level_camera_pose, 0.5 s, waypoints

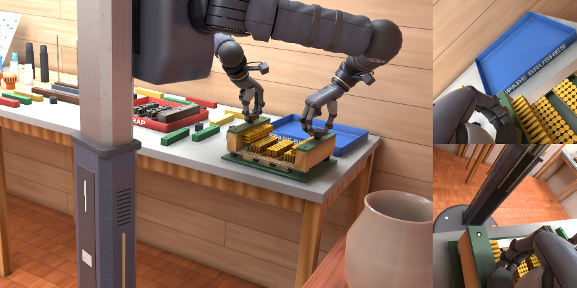R 314 438 1441, 0 100 0, -98 0 -21, 28, tips 15 25 124, 24 68 125, 7 68 125, -10 43 56, -22 42 51. L 131 438 1567, 0 100 0, -61 0 -79, 28, tips 15 -26 124, 24 -69 125, 6 -69 125, -10 -43 56, -22 -42 51. Base. Camera 561, 2 32 95, 100 -6 0
R578609610500600500402500479028t500500500i500500500m500500500r500500500l500500500 L533610642500600500439500421028t500500500i500500500m500500500r500500500l500500500 B500500500

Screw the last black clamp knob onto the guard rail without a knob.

R578610610500600500423500564013t502519495i498491498m499492497r500499500 L533610642499600500400499499013t502481495i499509498m500509497l501500500
